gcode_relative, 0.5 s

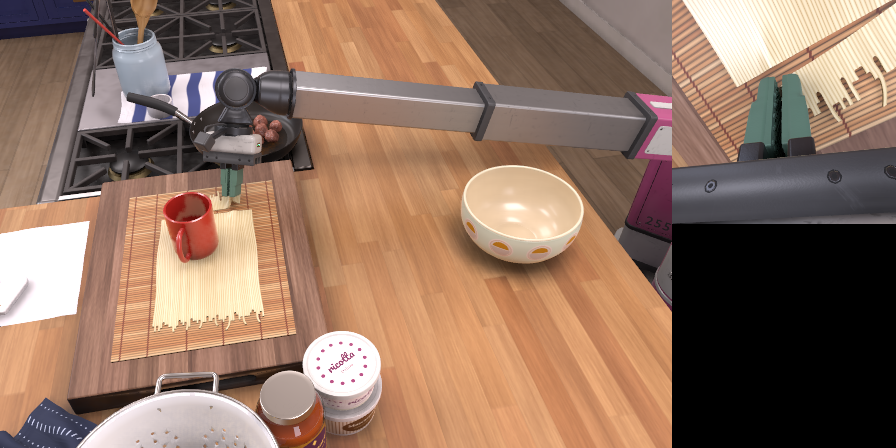R 819 -840 80, 46 21 -86, 42 -91 0, 3. Camera 1426 -164 792, -60 -43 -67, -57 82 -2

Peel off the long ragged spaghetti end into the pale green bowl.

G91 G1 X-10.9 Y-19.3 Z41.2 A-1.9 B-1.8 C0.0 S2.3
